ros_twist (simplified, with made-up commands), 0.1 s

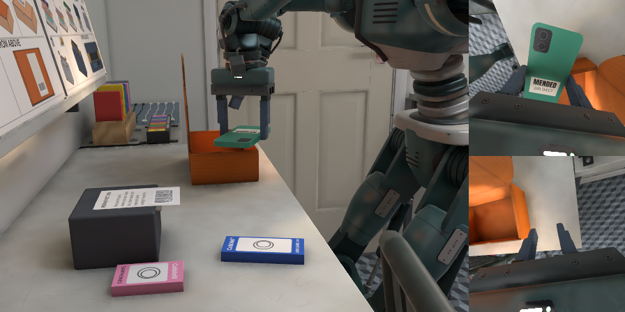R 400 -191 115, 44 11 -89, 0 -99 -12, 36. L 440 125 109, 0 0 -100, 87 -50 0, 70. Base. Camera 612 1005 302, -17 -95 -26, -98 18 -3

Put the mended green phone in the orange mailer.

right_twist: {linear: {x: 0.000, y: 0.000, z: 0.000}, angular: {x: 0.00, y: 0.00, z: 0.00}}
right_gripper: {position: 0.036}
left_twist: {linear: {x: 0.014, y: -0.164, z: -0.001}, angular: {x: 0.01, y: -0.01, z: 0.72}}
left_gripper: {position: 0.060}
cmd_vel: {linear: {x: 0.000, y: 0.000}, angular: {z: 0.00}}
